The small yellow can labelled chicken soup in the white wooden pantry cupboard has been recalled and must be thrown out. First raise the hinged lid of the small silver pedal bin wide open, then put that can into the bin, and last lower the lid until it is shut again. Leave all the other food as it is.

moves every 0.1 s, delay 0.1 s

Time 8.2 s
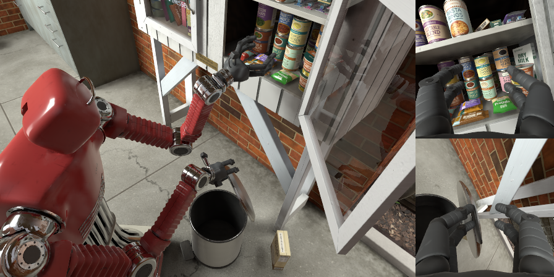C545 R525718420556559558571430503037t518474646i518527646m482527646r482473647e443720327 L547607460578470555562524425078t518547647i518453647m482453647r482547647e472701443

R543487515502506504500e538461508 L511496508487498497500e511489482
R539489514502506504500e531462510 L512496510490498497500e509489488
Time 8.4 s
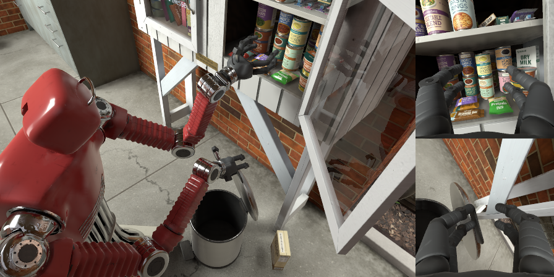C545 R537715424557560556574433498038t518473646i518527646m482527646r482474646e458707329 L550606461576475560564513424078t518547647i518453647m482453647r482547647e476697436

R533492513502505503500r500501500e527464508 L513496512492498498500
R529496510502504502500e520469509 L515497512494498498500
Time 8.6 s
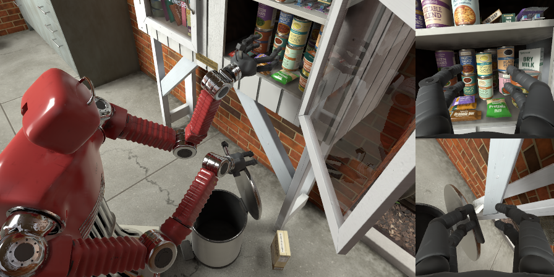C545 R544713426557561555575435494038t518473646i518527646m482527646r482474646e463699331 L553606464575478563565507424078t518547647i518453647m482453647r482547647e478694434

R523496508501503502500r500499500e514474509 L520496518494498498500
R515497506501503501500e510479507 L525498523495498498500
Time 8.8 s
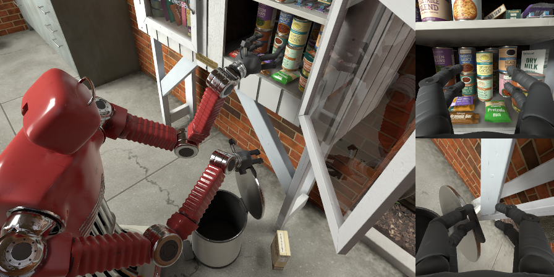C545 R549713428558561554576436492038t518473646i518527646m482527646r482474646e465696332 L556606466574479564566504425078t518547647i518453647m482453647r482547647e479693434

R508498503r500499500e506488502 L522498521497499499500
R502498501 L514498514
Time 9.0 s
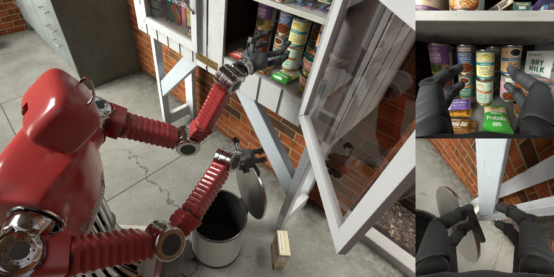C545 R552713429558561553576436490038t518473646i518527646m482527646r482473646e468690333 L562605472573481566567500426078t518547647i518453647m482453647r482547647e481689435

L505498507
hold
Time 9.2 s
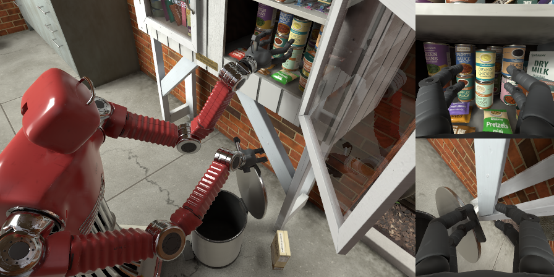C545 R552713429558561553576436490038t518473646i518527646m482527646r482473646e468690333 L564606474573481566567500426078t518547647i518453647m482453647r482547647e481688436

L499498500
L499498499
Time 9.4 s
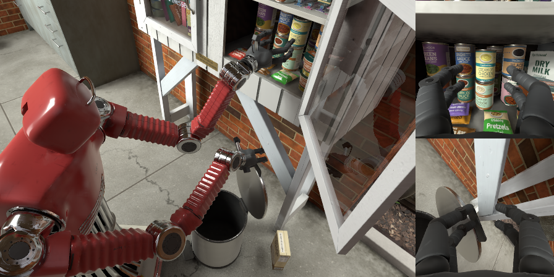C545 R552713429558561553576436490038t518473646i518527646m482527646r482473646e468690333 L564605474573481566567500426078t518547647i518453647m482453647r482547647e481688436

hold
hold
